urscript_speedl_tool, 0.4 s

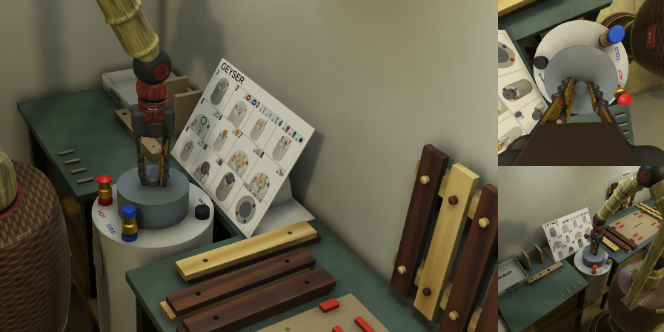R -162 871 1303, 0 100 -1, -96 0 -27, 30. Base. Camera 986, 4 54 84, 100 -7 0

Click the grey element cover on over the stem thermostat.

speedl(in_tool([0.002, 0.002, 0.030, 0.00, 0.00, 0.00]), a=5)
rq_move(215)
set_base([0.000, 0.000, 0.000])
